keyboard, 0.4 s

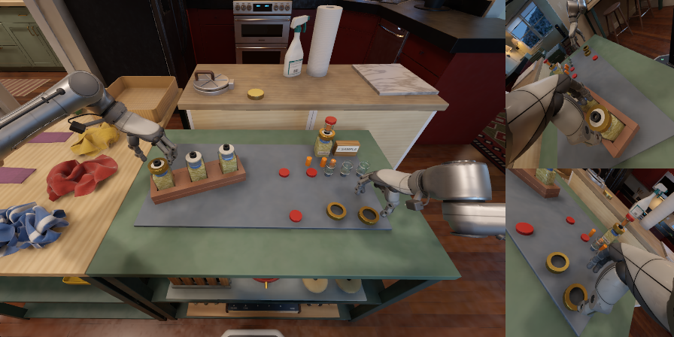R 355 519 365, 0 100 0, -37 0 93, 72, tips 11 7 134, 26 96 135, 7 95 135, -11 43 71. L -293 438 465, 0 100 0, -100 0 3, 67, tips 12 -9 134, 25 -93 136, 7 -93 135, -11 -44 70. Base. Head 0 46. Camera 600, 0 72 70, 100 0 0

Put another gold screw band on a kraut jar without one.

R> d7 f10 s7 q1 L> a35 r65 s11 q7
